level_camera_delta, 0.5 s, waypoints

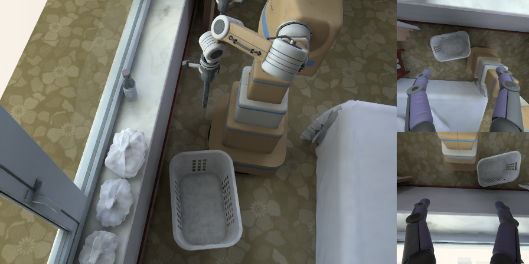R 143 1100 1032, 0 100 0, -16 0 -99, 126, tips 0 -74 146, 0 74 147. L 71 1067 692, -3 100 3, 3 -3 100, 126, tips 0 75 146, 0 -74 147. Camera 2261, 4 90 43, 100 -4 0

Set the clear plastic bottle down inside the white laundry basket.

R500500500500500500500 L478500448523428511500
